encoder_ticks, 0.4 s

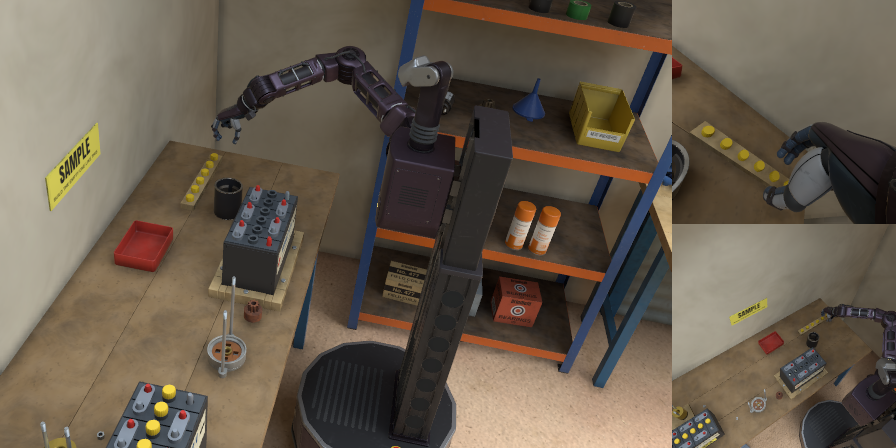R joints 114 48 -123 93 73 -51 60, 596 -241 952, 0 1 -100, 99 -11 0, 36, tips 13 15 104, 19 64 105, 5 64 105, -8 34 55, -18 32 50. Torso joints 601. Base. Camera 133 1497 2011, 5 -80 -59, -98 -15 13
3349,2600,646,3110,2879,1465,2726,36,13,15,104,19,64,105,5,64,105,-8,34,55,-18,32,50,601,0,0,2048

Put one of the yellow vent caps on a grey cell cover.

3229,2570,667,2842,2944,1537,2599,36,12,15,105,19,64,105,5,63,106,-8,34,55,-18,33,49,601,0,0,2048
